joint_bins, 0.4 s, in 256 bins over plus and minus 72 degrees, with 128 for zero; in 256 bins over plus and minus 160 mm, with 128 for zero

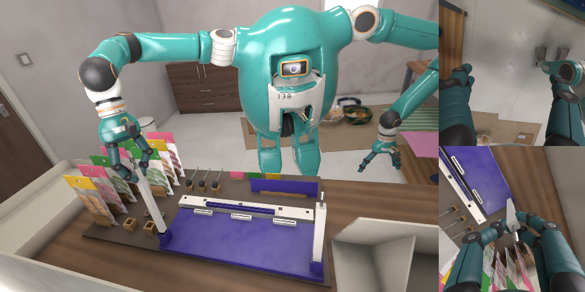R joints 80 96 -70 91 103 -71 54, 490 -478 1001, 23 7 -97, 75 -65 13, 0, tips 0 -12 144, 12 13 147, -12 -2 143. L joints 26 75 -92 116 -161 42 -7, 117 364 589, 0 0 -100, -1 -100 0, 126, tips 0 75 145, 12 -74 147, -12 -74 147. Torso joints 473. Base. Camera 909 -218 1298, -85 -10 -52, -1 98 -18

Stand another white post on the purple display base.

127 129 128 128 129 129 125 0 128 128 128 128 128 128 128 129 129 128 128 128 128 128 128 128 255 128 128 128 128 128 128 128 128 128 128 128 128 128
